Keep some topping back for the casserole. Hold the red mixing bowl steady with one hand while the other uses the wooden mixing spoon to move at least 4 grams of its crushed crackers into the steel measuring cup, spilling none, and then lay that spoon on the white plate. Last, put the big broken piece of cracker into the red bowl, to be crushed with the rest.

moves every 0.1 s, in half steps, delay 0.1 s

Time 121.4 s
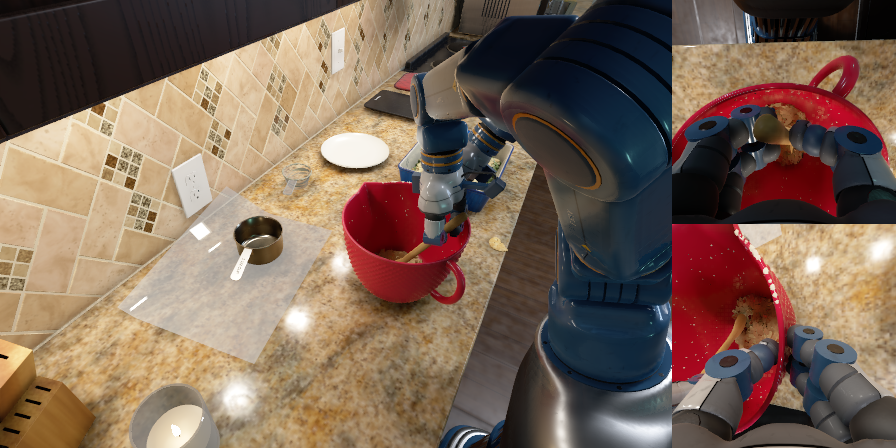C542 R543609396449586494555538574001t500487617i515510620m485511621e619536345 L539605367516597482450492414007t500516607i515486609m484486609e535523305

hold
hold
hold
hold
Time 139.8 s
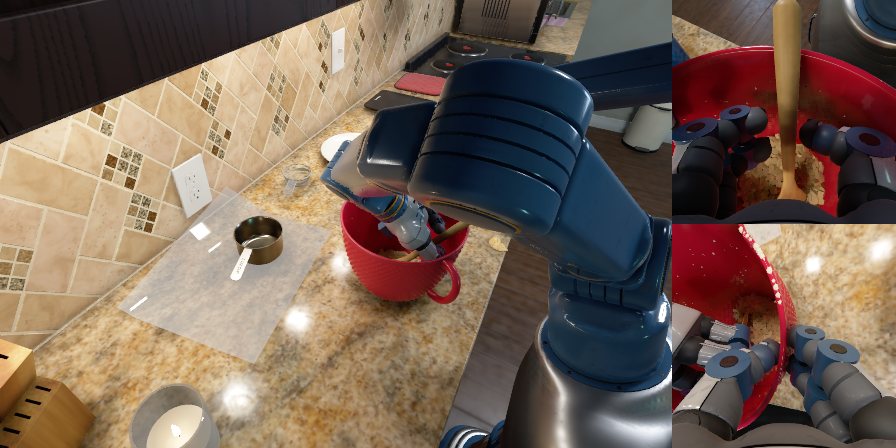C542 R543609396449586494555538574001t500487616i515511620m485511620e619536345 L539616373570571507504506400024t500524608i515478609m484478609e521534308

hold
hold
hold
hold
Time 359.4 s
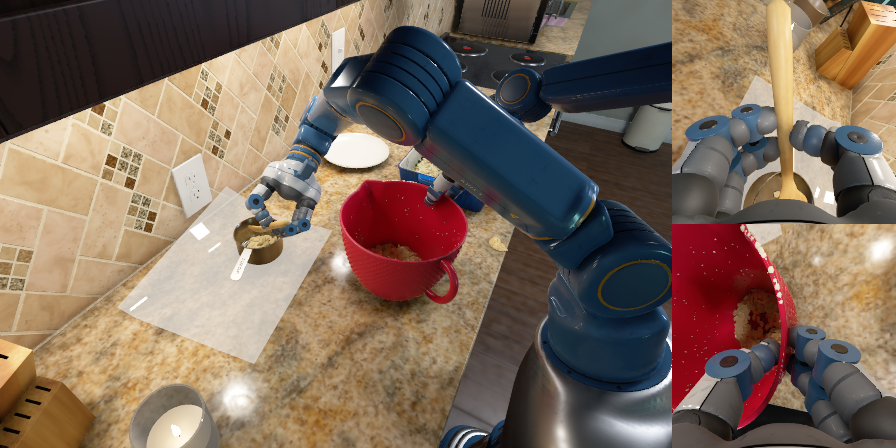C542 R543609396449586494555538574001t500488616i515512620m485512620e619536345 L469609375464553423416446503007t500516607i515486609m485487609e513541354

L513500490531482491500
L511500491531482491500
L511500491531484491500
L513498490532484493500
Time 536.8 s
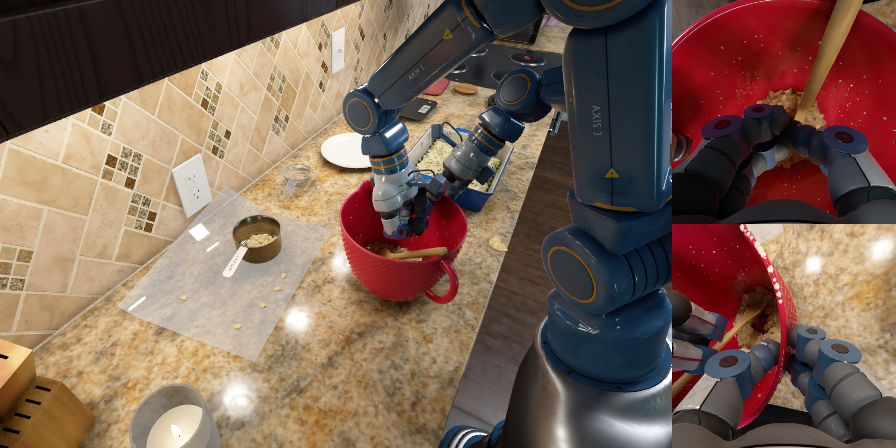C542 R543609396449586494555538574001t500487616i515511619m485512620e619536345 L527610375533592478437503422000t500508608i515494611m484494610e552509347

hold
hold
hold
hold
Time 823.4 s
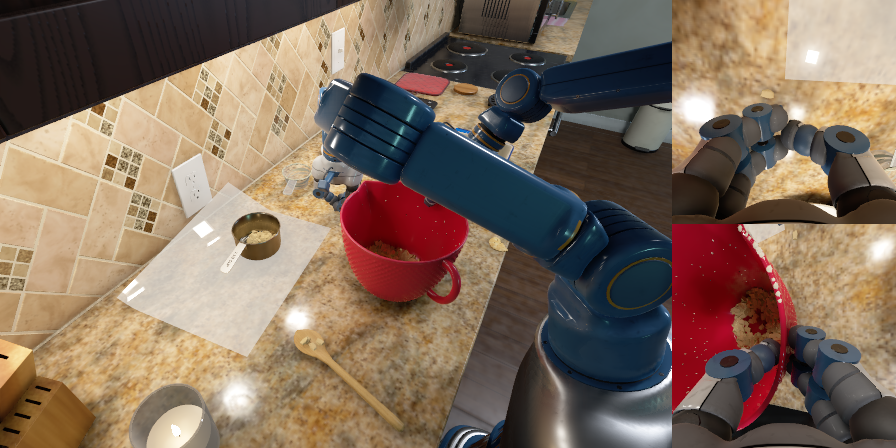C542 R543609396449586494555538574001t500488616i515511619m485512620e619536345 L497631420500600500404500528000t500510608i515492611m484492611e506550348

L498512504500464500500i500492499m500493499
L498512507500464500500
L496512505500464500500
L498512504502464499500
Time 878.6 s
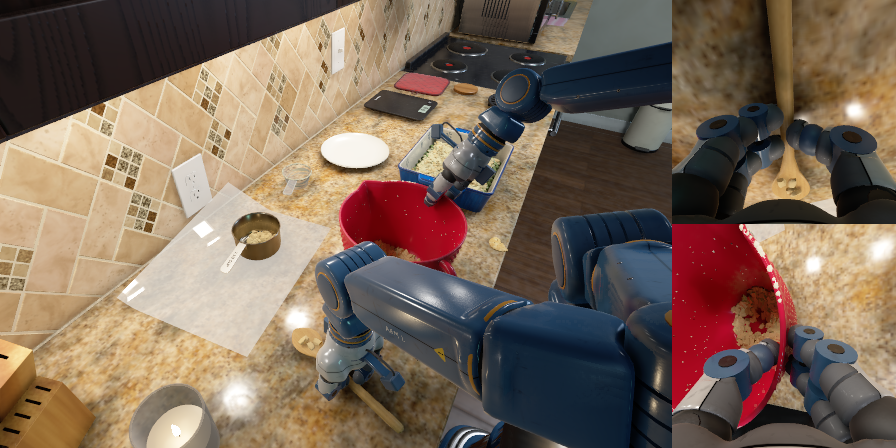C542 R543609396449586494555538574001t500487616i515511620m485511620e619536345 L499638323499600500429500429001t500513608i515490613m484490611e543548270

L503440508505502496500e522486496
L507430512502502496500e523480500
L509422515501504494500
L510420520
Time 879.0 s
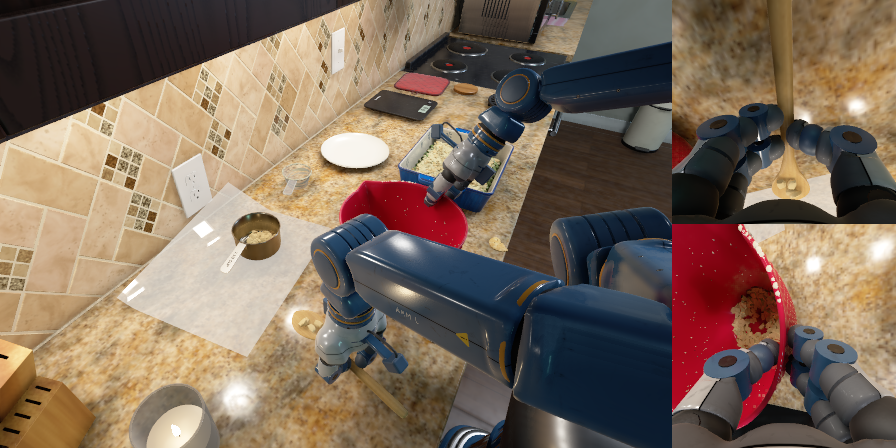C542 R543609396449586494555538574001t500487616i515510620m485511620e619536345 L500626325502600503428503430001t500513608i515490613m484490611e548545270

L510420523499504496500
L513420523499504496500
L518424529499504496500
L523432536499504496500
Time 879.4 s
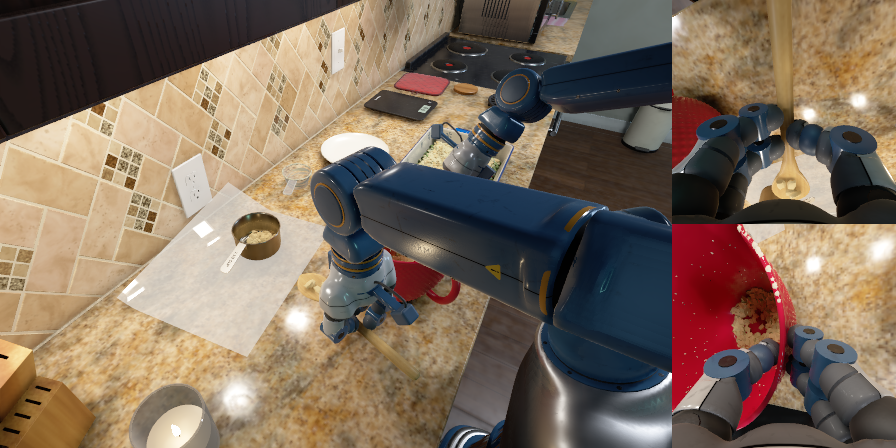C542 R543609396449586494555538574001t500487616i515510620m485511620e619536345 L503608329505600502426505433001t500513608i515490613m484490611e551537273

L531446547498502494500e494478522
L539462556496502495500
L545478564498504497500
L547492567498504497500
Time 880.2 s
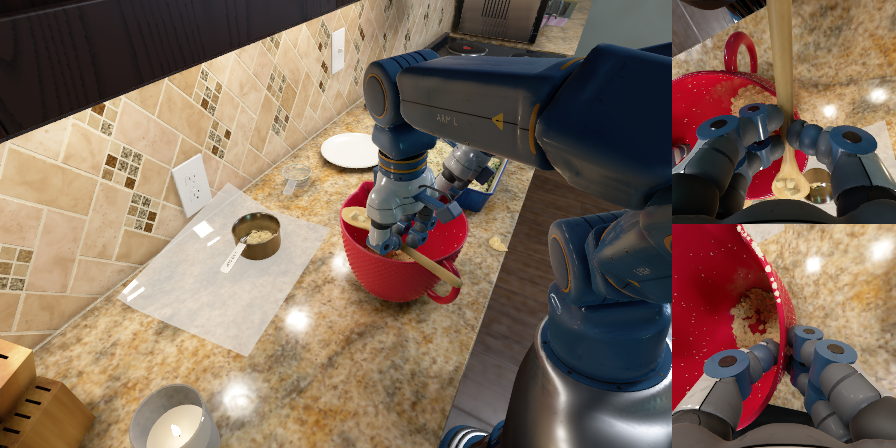C542 R543609396449586494555538574001t500487616i515510620m485511620e619536345 L520595354510599498424506436001t500513608i515490613m484490611e548526287

L545500561497504492500
L539502553493504488500
L524504534487502480500
L510508513483500472500
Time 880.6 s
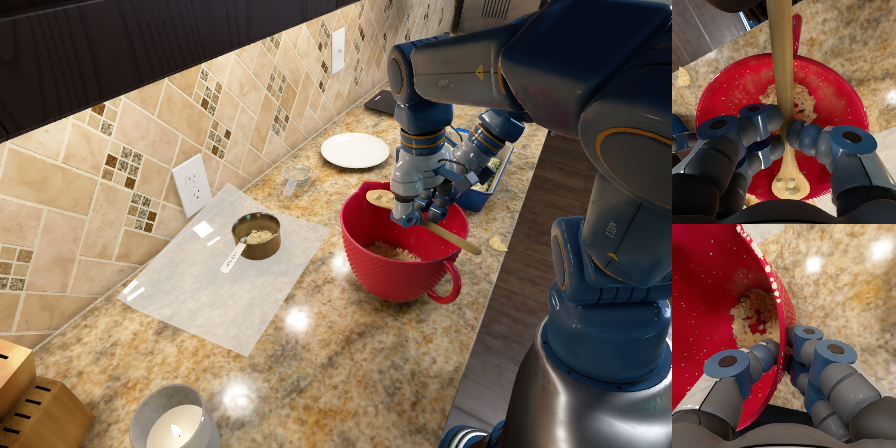C542 R543609396449586494555538574001t500487616i515510620m485511620e619536345 L530595367515599493422508437001t500513608i515490613m484490611e543520300

L501508502481500469500
L497506500483498468500
L496504501487494467500
L494502502490488467500
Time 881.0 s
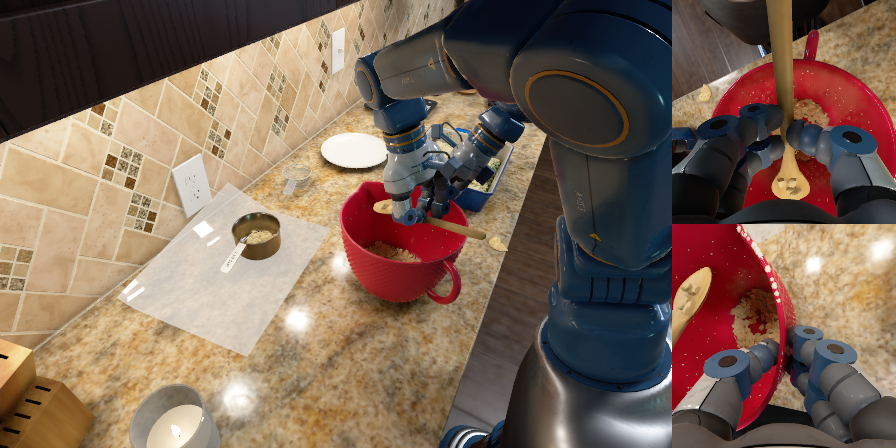C542 R543609396449586494555538574001t500487616i515510620m485511620e619536345 L531597369537591480425516435001t500513608i515490613m484490611e537519313

L492502503493486468500e469514529
L492500503493484468500e463522521
L492500503493484468500
L494500505494484469500
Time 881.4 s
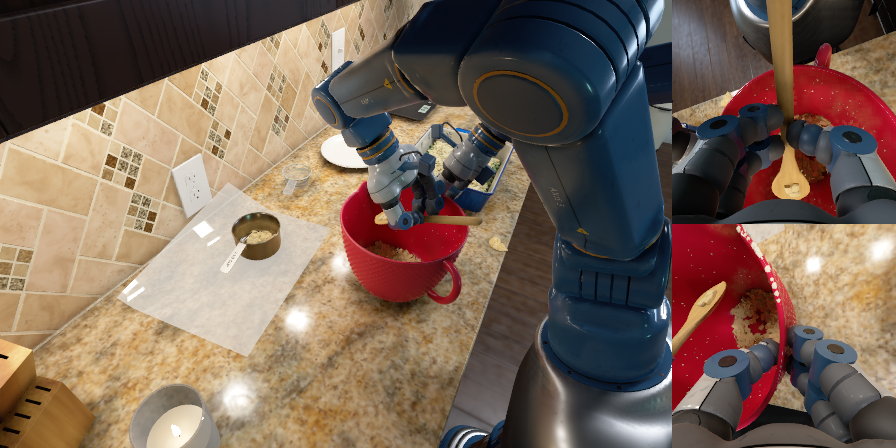C542 R543609396449586494555538574001t500487616i515510620m485511620e619536345 L529597370560577480438529427001t500513608i515490613m484490611e530522320

L494502505495484468500
L494502502494484466500
L494500502495486471500
L495500504494488476500
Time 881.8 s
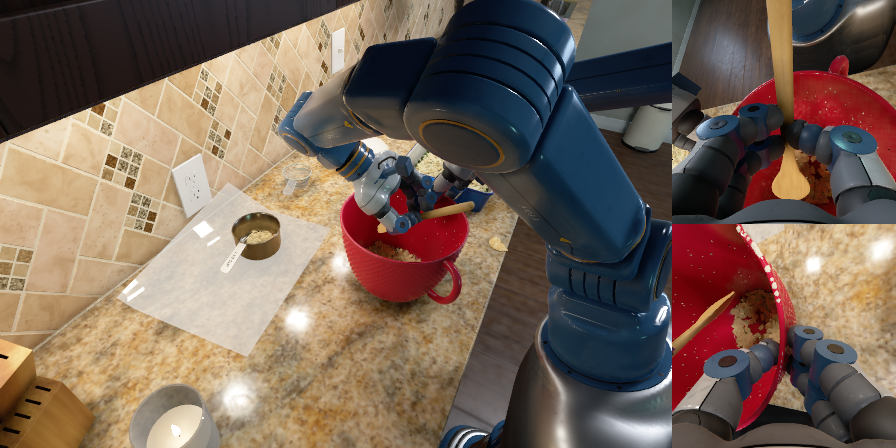C542 R543609396449586494555538574001t500487616i515510620m485511620e619536345 L527598371580559486457539419001t500513608i515490613m484490611e521530321

L498500504496492482500
L498500501499494488500
L498498501498496494500
hold
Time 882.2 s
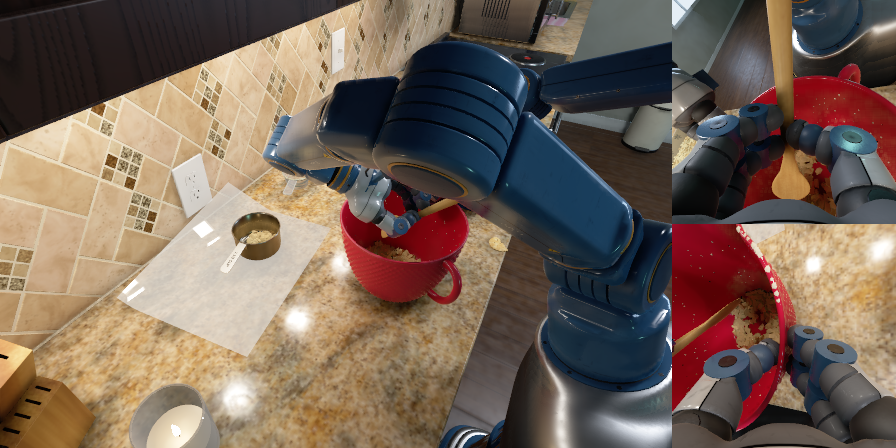C542 R543609396449586494555538574001t500487616i515510620m485511620e619536345 L527598371588546490468542415001t500513608i515490613m484490611e516536320

hold
Rt500504498m500498500
Rt500501500i500499500m500499500
Rt500499500i500501499m500501499
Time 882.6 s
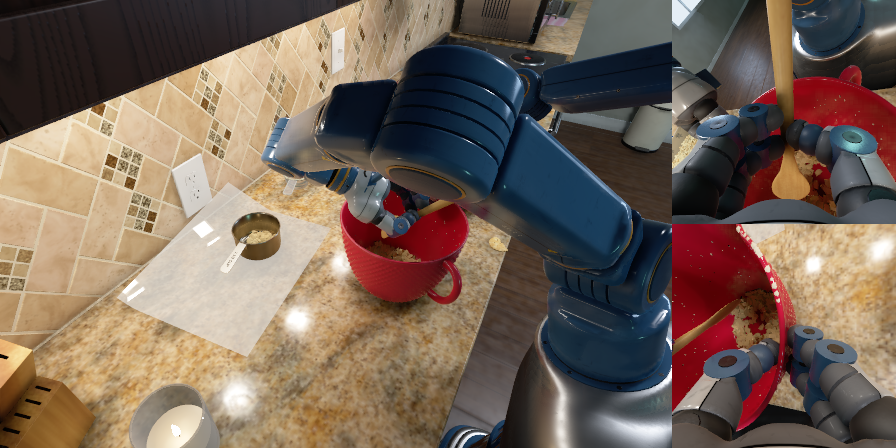C542 R543609396449586494555538574002t500487616i515510620m485512621e619536345 L526598372589545490469542415001t500513608i515490613m484490611e515536320

Rt500499500i500504499m500503498
Rt500498499i500503497m500500496
Rt500498499i500505499m500504498
Rt500495499i500509500m500508499
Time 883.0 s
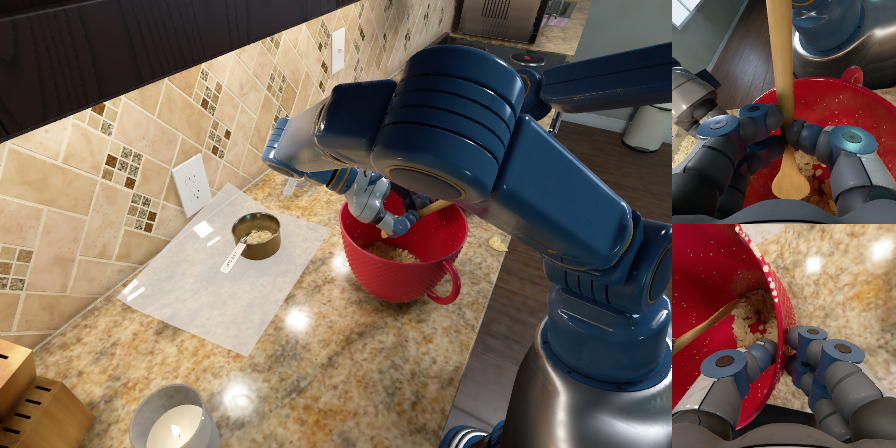C542 R543609396449586494555538574005t500484617i515512618m485511618e619536345 L526598372588546490469542415001t500513608i515490613m484490611e516536320

Rt500488499i500513501m500513501
Rt500485499i500515500m500514500
Rt500485500i500515500m500514500
Rt500490500i500511499m500513499
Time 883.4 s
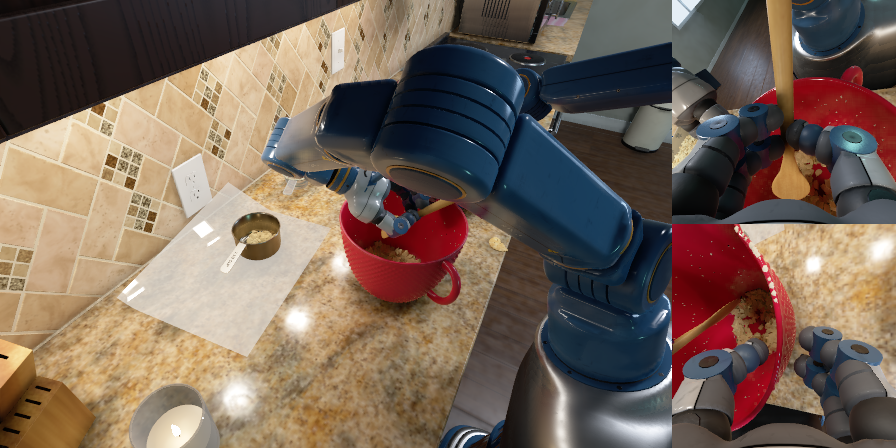C542 R543609396449586494555538574028t500473616i515524618m485522618e619536345 L526598372588546490469542415001t500513608i515490613m484490611e516536320

Rt500495500m500509500
hold
hold
L502500499501502502500
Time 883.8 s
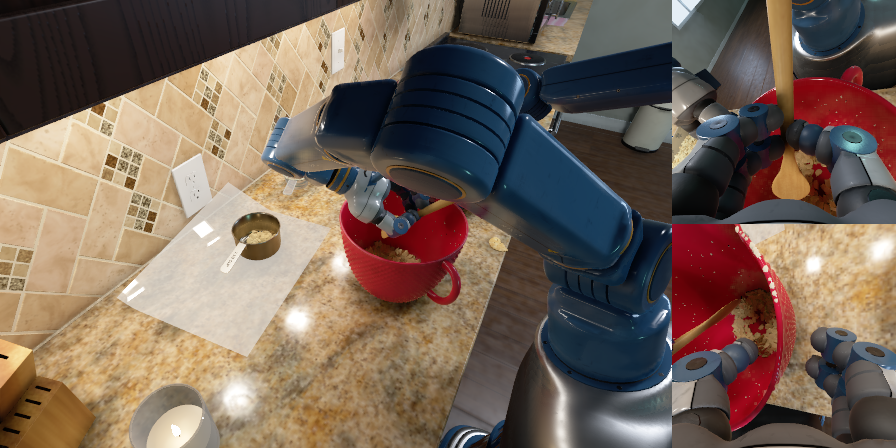C542 R543609396449586494555538574043t500466616i515532617m485532617e619536345 L526598372588546490469542415001t500513608i515490613m484490611e516536320

L502498496502506506500
L502496496504510512500
L505492496508514519500
L508492494508518527500
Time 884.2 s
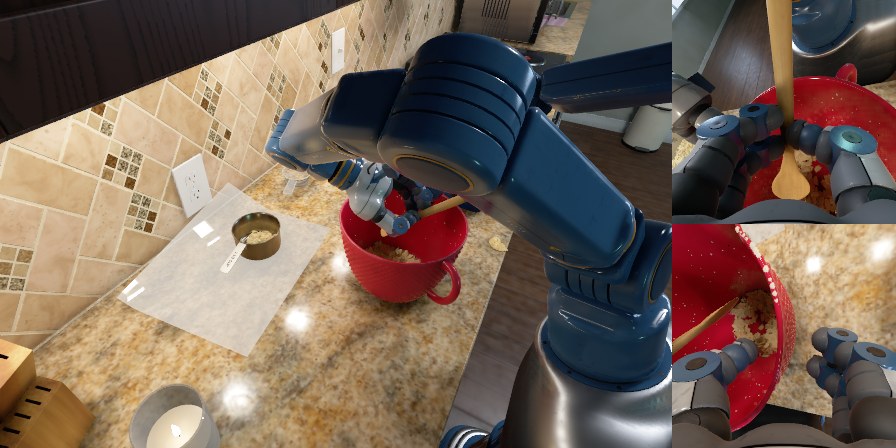C542 R543609396449586494555538574044t500466616i515532617m485533618e619536345 L527597371585552487462542418001t500513608i515490613m484490611e517534320

L507492492508520529500
L505490491511520530500
L507490492511520530500
R502496499 L507490492509522528500
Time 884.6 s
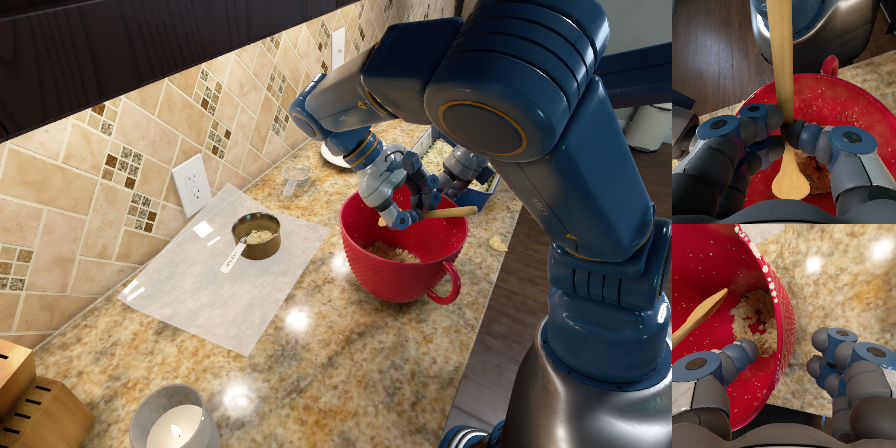C542 R543609396449586494555538574044t500466616i515533617m485533618e619536345 L528595369568570480441536428001t500513608i515490613m484490611e525525320

R511480501 L508492494509522528500i500504497m501505497
R522462503 L506494495511520530500
R538448503500502497500 L504496499512520529500
R551446506499506493500 L505498504514520527500
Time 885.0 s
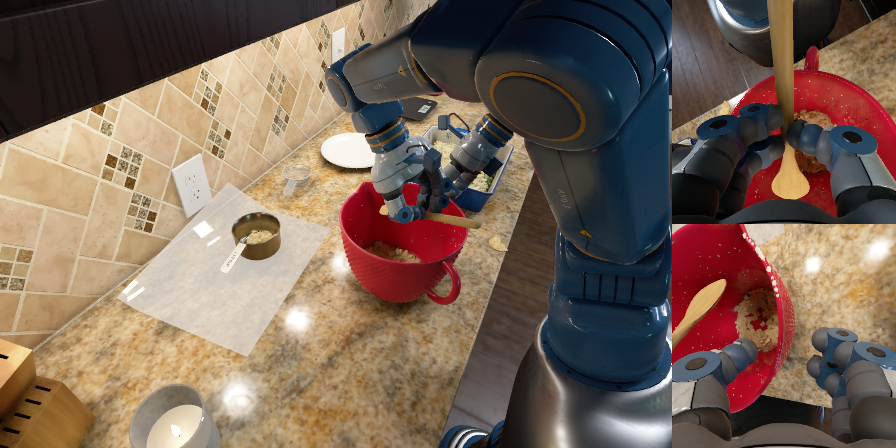C542 R547603396449586494555538574044t500466616i515533617m485533618e621533344 L530594368547585476423526441001t500513608i515491612m485490611e533520316

R560464509497516487500 L505500504515518529500
R565486508495522481500 L505500504515518529500
R565498508496524478500 L505500504514520527500
R563502509496526475500 L505500509514520527500
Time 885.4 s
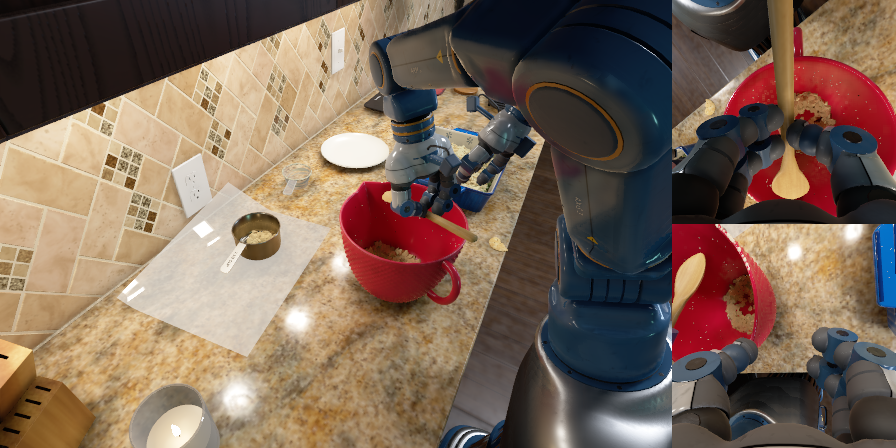C542 R560597398458591498568533565044t500466616i515533617m485533618e626526339 L531594369524595481411513456001t500513608i515491612m485490611e537520309

R564504511496526475500 L504502528514520527500
R569506510496526475500 L501502547514522525500
R575510512497526477500 L498500575509520518500
R581516513496524478500 L497500596505518514500
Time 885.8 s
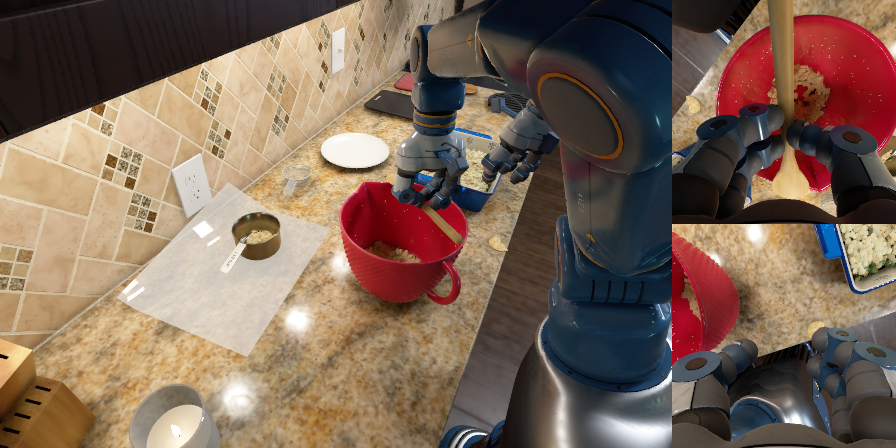C542 R575598400476597502585520549044t500466616i515533617m485533618e625524335 L532594377502599489404499472001t500513608i515491612m485490611e539519308

R585522515496522478500 L494502606505518509500
R589526514497522480500 L492500607505518509500
R585524512497520480500 L491500606505516509500
R580522511496520482500 L494500606505516509500
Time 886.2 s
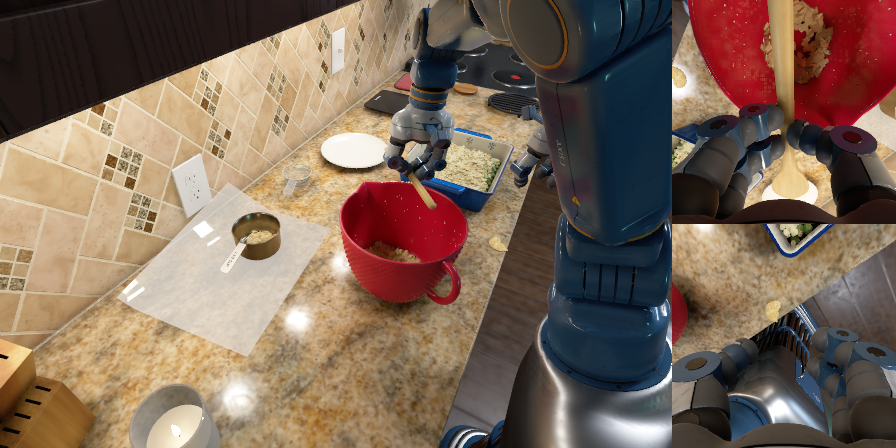C542 R594603403491600502594508533044t500466616i515533617m485533618e627523335 L530594400493599491402492485001t500513608i515491612m485490611e540514330

R563518509497516487500 L492500607505518509500
R542514505498510491500 L491502606505518509500
R520506502 L490508604505516509500
R506502501500500497500 L484516604503516508500
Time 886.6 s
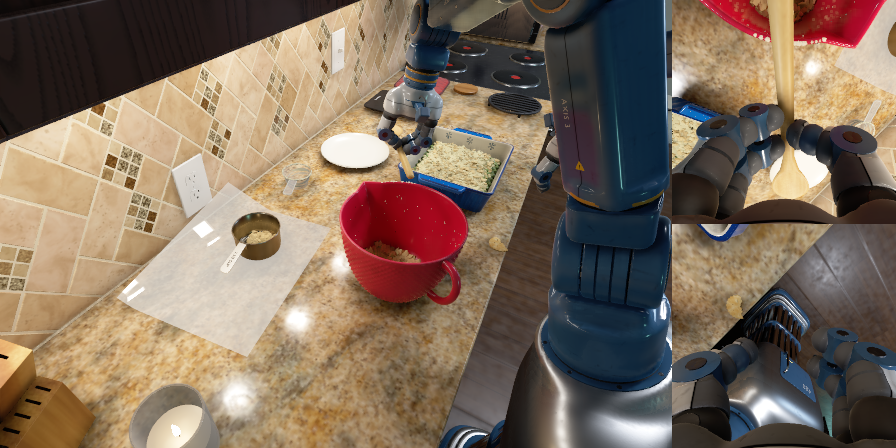C542 R606606405500600501597500523044t500466616i515533617m485533618e628523336 L529595423486599495401486498001t500513608i515491612m485490611e551511354

L478528598502518506500
L473540595502518506500
R499498498 L469548590501518504500
L468552586501518504500
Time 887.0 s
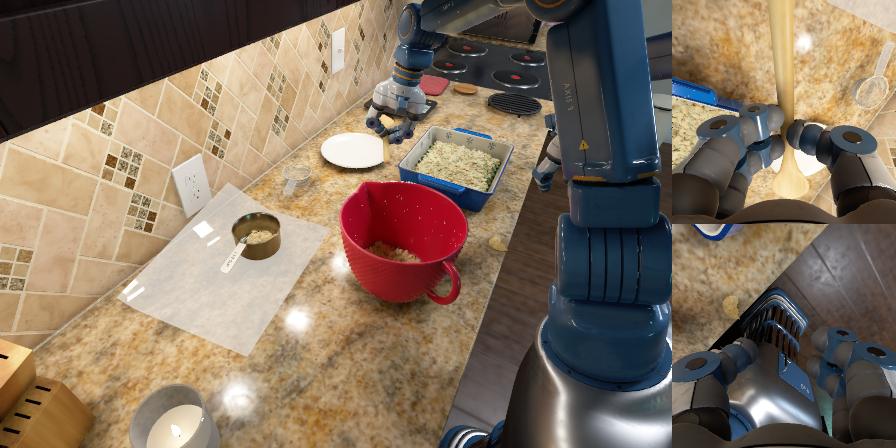C542 R606606405501600501597499523044t500466616i515533617m485533618e627523336 L525602445480598498402481511001t500513608i515491612m485490611e565517379

L467556584501516504500
L467556584498516504500
L467558579498516504500
L467562571500516503500
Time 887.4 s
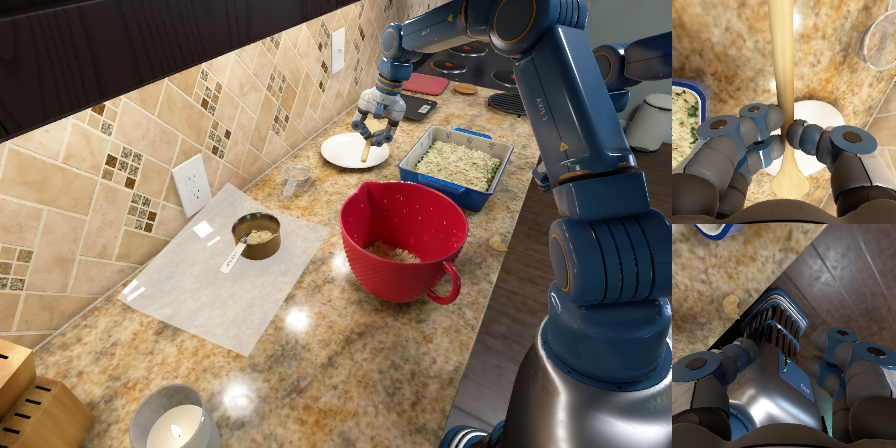C542 R606606405501600501597499523044t500466616i515533617m485533618e627523336 L518615464477597499405478524001t500513608i515491612m485490611e565534398

L467562561500514500500
L469562552500512500500
L477554533
L489542516500504500500
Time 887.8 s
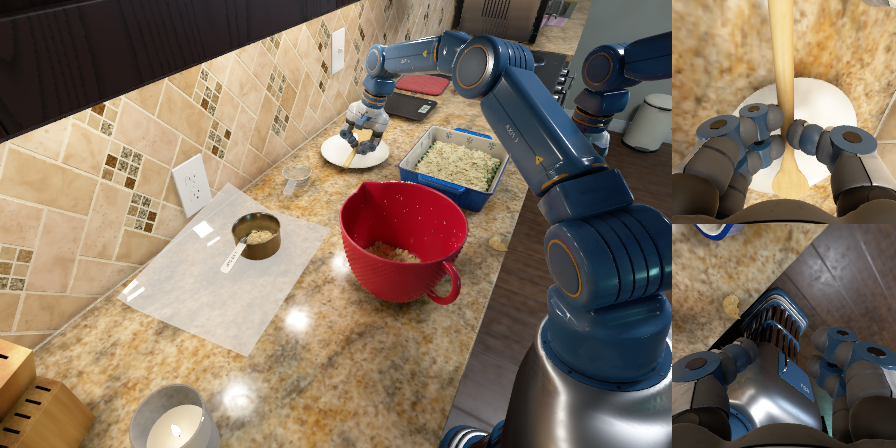C542 R606606405501600501597499523044t500466616i515533617m485533618e627523336 L512629477477597500408478533001t500513608i515491612m485490611e559555409

L495520504
L497504500
hold
Li499503498m501505495
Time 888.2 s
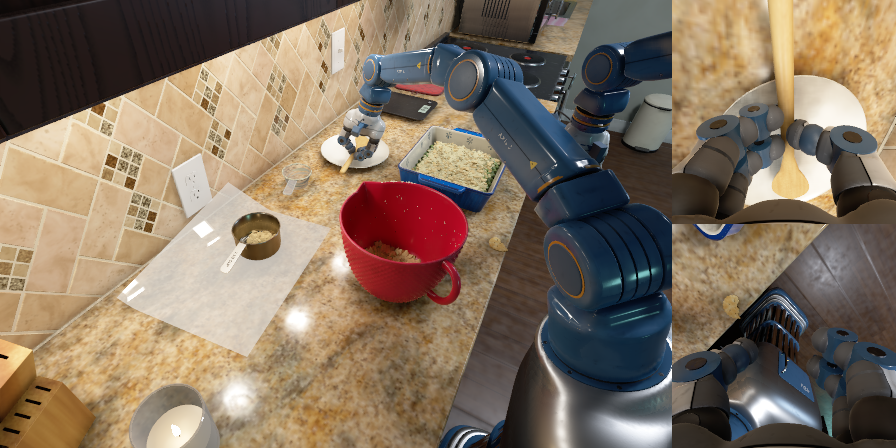C542 R606606405501600501597499523044t500466616i515533617m485533618e627523336 L511633478477597500409478534001t500513608i515491612m485490611e557562410

L500500500
L500506500497500500500
L499514498494500499500
L498516501494498499500
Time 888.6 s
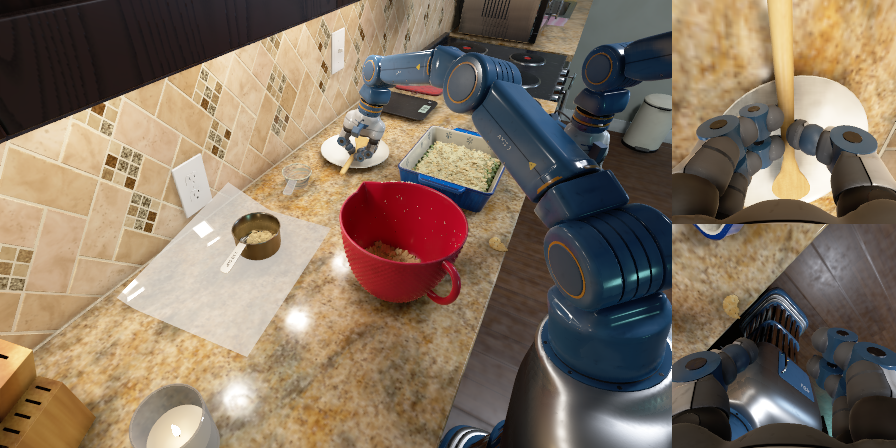C542 R606606405501600501597499523044t500466616i515533617m485533618e627523336 L511634478477597499409478534001t500513608i515491612m485490611e557563411

L498512501494498499500
L500506500
hold
hold
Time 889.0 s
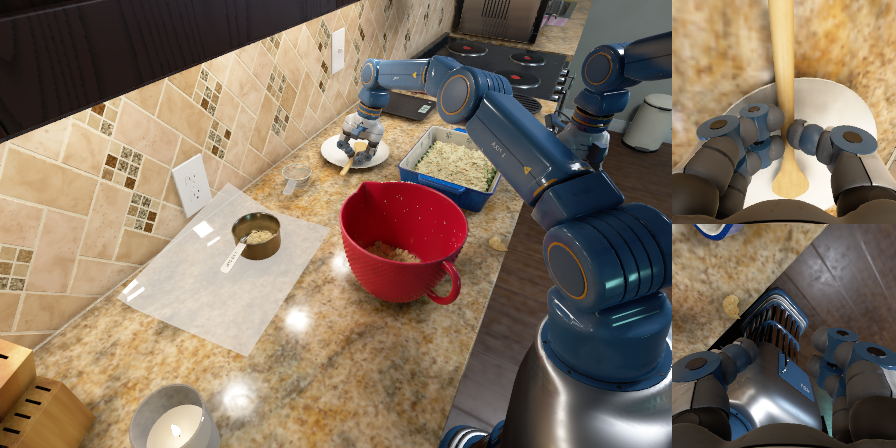C542 R606606405501600501597499523044t500466616i515533617m485533618e627523336 L510636478477597496408480534001t500514608i515491612m485490611e555568412

hold
Rt500498501i500502501m500502501
Rt500489504i500511503m500511503
Rt500475504i500521504m500524503
Rt500469500i500530501m500530500
Rt500473497i500527498m500527498
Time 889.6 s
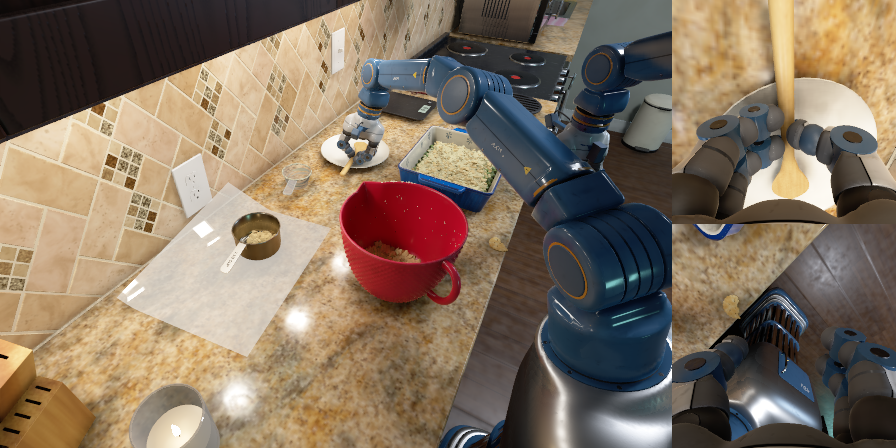C542 R606606405501600501597499523072t500451620i515545621m485546621e627523336 L511636478477597496408480534001t500514608i515491612m485490611e556569412

Rm500517497
Rt500491497i500512497m500511497
Rt500496498
hold
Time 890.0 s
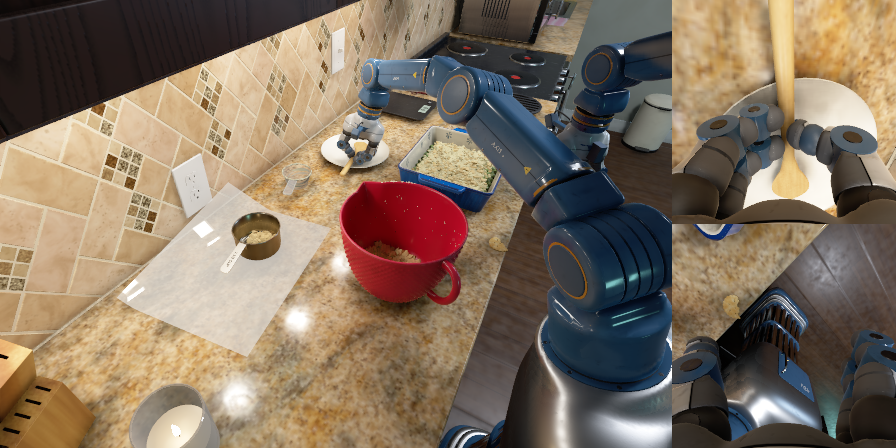C542 R606606405501600501597499523115t500430616i515569618m485568618e627523336 L511636478477597496408480534001t500514608i515491612m485490611e556568412

Rt500503499i500495499m500496499 Lt500497498i500501499m501503498
Rt500510500i500488500m500489500 Lt500499500i500501500m500501500
Rt500512500m500489499 Lt500501500i500498498m500498498
Rt500511500i500491499m500490499 Lt500502500i500495500m500497499
Rt500511499i500490499m500490499 L499502498t500503500i500496498m500496499
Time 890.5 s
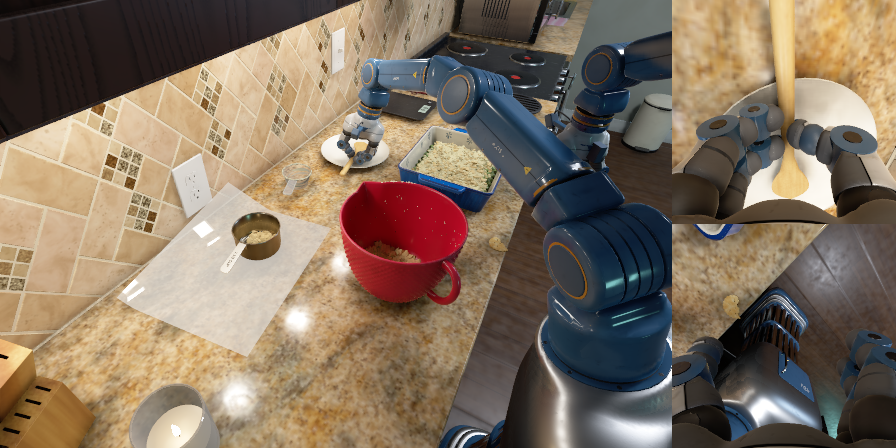C542 R606606405501600501597499523101t500437616i515561618m485561618e627523336 L511636478477597496408480534001t500514609i515491612m485490610e556568412

Rt500511500i500490500m500489500 Lt500504500i500496498m500496500
Rt500511498i500489498m500488498 Lt500510500i500490500m500491500
Rt500512496i500488496m500488496 Lt500512499i500489500m500490500
Rt500512494i500488495m500488494 Lt500508499i500491500
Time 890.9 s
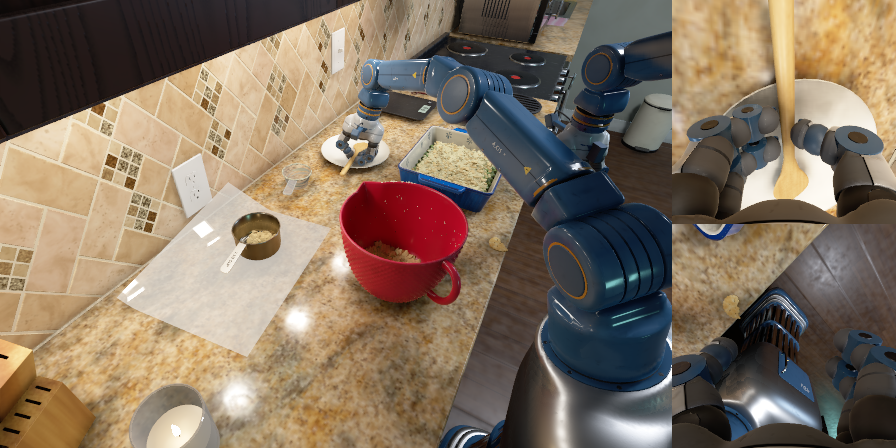C542 R606606405501600501597499523078t500449616i515550617m485549617e627523336 L510636478477597496408480534011t500518608i515486609m485485609e556568412

Rt500513493i500487493m500487493 Lt500503499
Rt500505498i500498500m500499500 Li500495500
Rt500505499i500495499m500496499 Lt500499500
Rt500502498i500497498m500496498 Lm500499500
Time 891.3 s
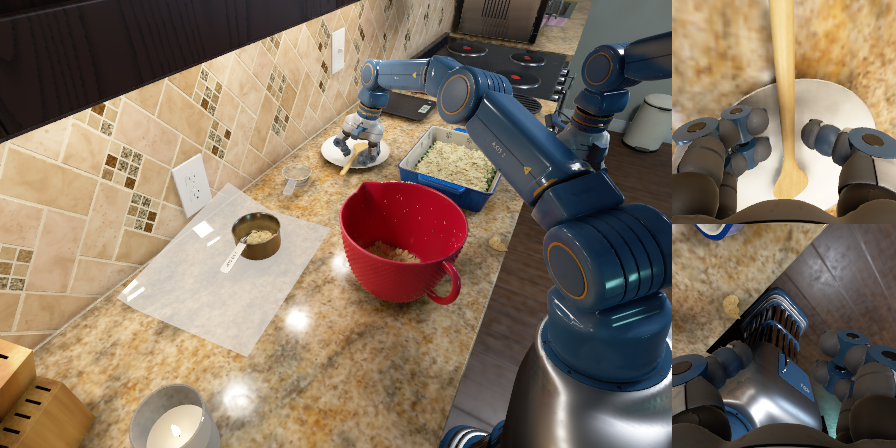C542 R606606405501600501597499523052t500463610i515538612m485537612e627523336 L510636478477597496408480534025t500526607i515478609m485477609e555568412

Rt500503498m500496497 Li500496501
Ri500497497m500497498
Rt500502499i500497499m500497499
Rt500505498i500496499m500496499
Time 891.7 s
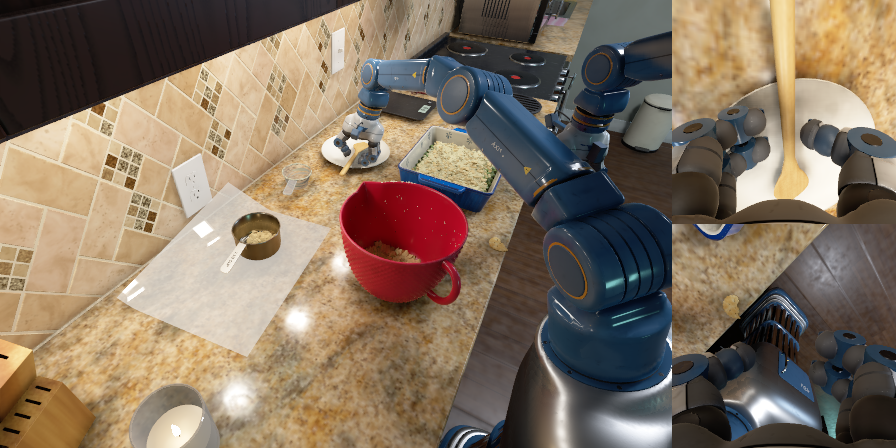C542 R606606405501600501597499523046t500465608i515534610m485533610e627523336 L510636478477597496408480534026t500525608i515477609m485477609e555568412

Rt500501500i500498500m500499500 Li501497502
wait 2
L500500500
hold
L500498500
L500496500i501499501
L503486500
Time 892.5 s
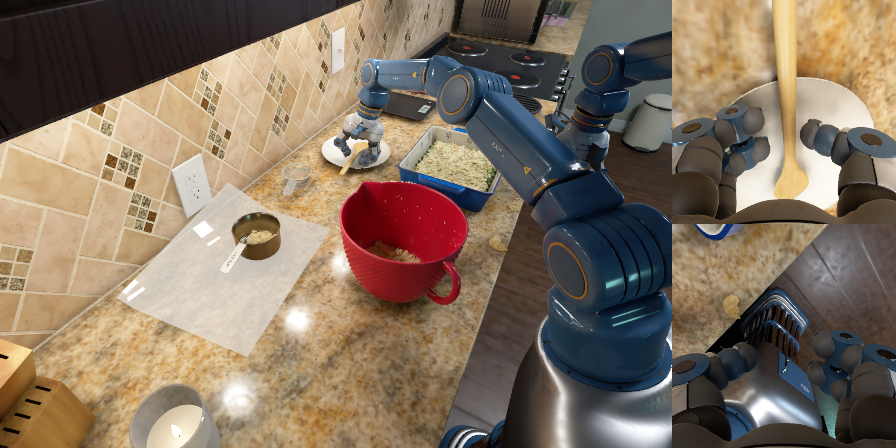C542 R606606405501600501597499523042t500467608i515532609m485532609e627523336 L510636478477597496408480534026t500525608i515475610m485477609e555568412

L506470498
L510450490504498499500i499501499
L514432476508496497500i499502499
L519422460511494494500
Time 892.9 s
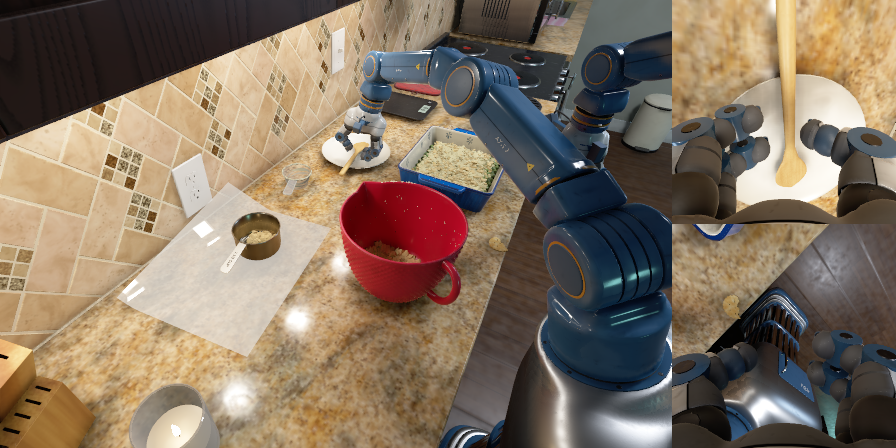C542 R606606405501600501597499523042t500467608i515532609m485532609e627523336 L512630477478597497408480533027t500525608i516475610m485477609e557562410

L525424440511490494500
L529432427508488494500e526388436
L532444417504488495500e523402429
L531450413504486495500
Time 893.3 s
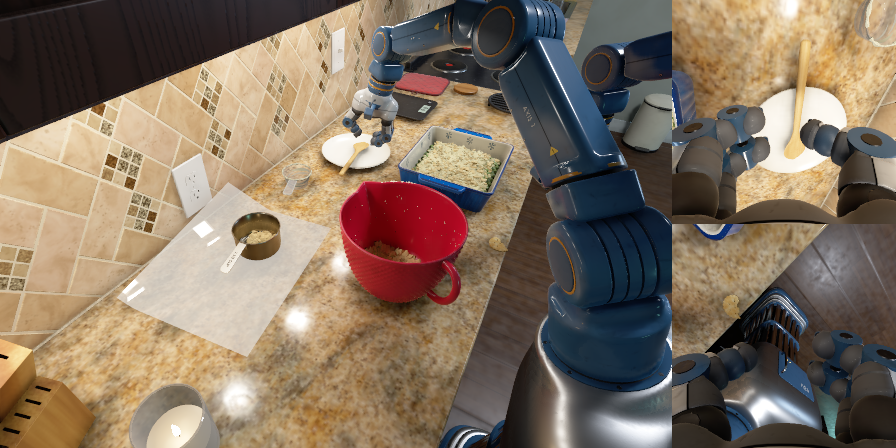C542 R606606405501600501597499523042t500467608i515532609m485532609e627523336 L517614465481598503405481526026t500525608i515476610m485477609e562537399

L530452411504486495500
L527454408504486495500
L526456406502486496500
L517462405501488494500
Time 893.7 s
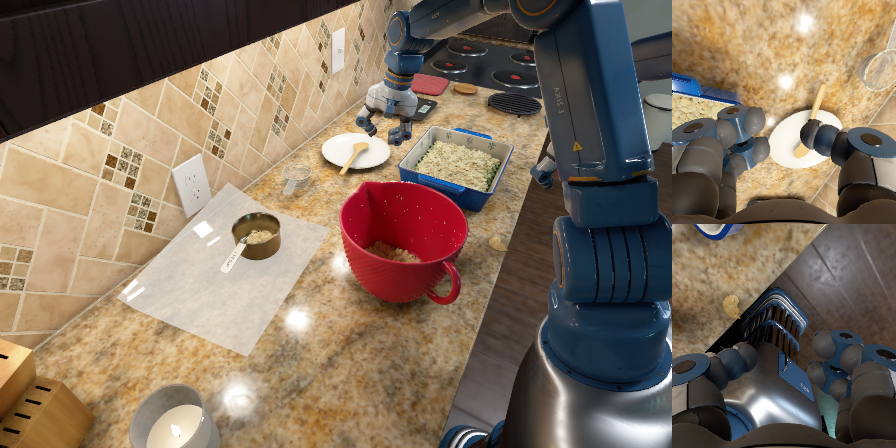C542 R606606405501600501597499523042t500467608i515532609m485532609e627523336 L524603446485599505402484515026t500525608i515476610m485477609e562518379

L502472402501488494500
L487482399499488493500
L477490399499490493500
R490504497 L470496399498490494500
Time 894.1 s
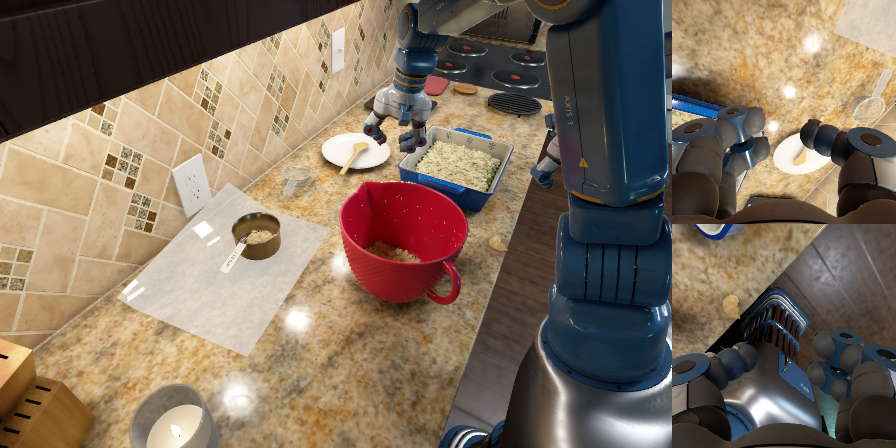C542 R606606405501600501597499523042t500467608i515532609m485532609e627523336 L525597425489599506401488506026t500525608i515476610m485477609e552511354

R474514492 L468498401497490492500
R456526489 L467498399497490492500
R439534484500498500500 L465498400498492491500
R432542482 L465500400499492493500
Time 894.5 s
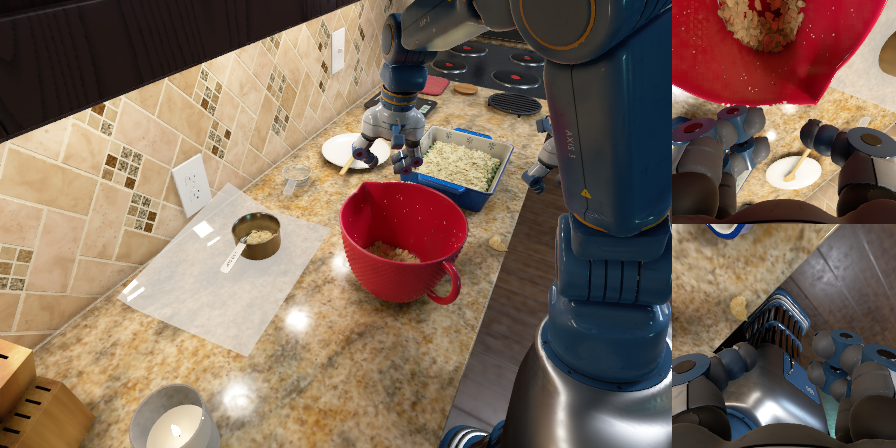C542 R601609404501600501597499523042t500467608i515532609m485532609e624525336 L518596403494600504400494499026t500525608i515476610m485477609e543512332

R436550484 L464500401498492494500
R449556487 L463498404498492494500
R464560490500498500500 L461500404496492495500
R474556492 L459500405496492495500
